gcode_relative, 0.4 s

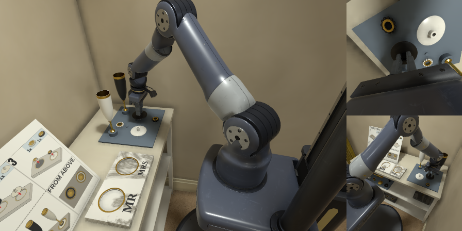R 528 -290 58, 10 0 -100, 0 100 0, 15. Base. Camera 142 444 638, 22 -77 -60, -96 -27 -2

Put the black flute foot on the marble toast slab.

G91 G1 X-15.7 Y88.6 Z15.1 A0.0 B0.0 C0.0 S0.0
